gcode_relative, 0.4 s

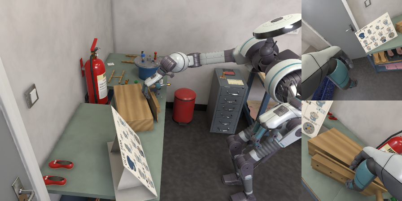R 782 -138 119, -2 0 -100, 99 14 -2, 37, tips 22 23 153, 30 79 154, 6 80 154. L 417 593 383, 0 0 -100, -97 -26 0, 40, tips 21 -27 153, 30 -88 155, 6 -88 154. Base. Camera 915 1227 1006, -8 -83 -56, -100 8 3

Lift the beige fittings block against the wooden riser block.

T1 G91 G1 X13.1 Y1.6 Z-0.2 A0.1 B-0.6 C-0.1 S39.8
T1 M100 (thumb) -1.0 2.6 0.1
T1 M100 (index) 0.0 2.7 0.0
T1 M100 (middle) 0.0 2.6 1.0
T2 G91 G1 X0.0 Y0.0 Z0.0 A0.0 B0.0 C0.0 S40.6
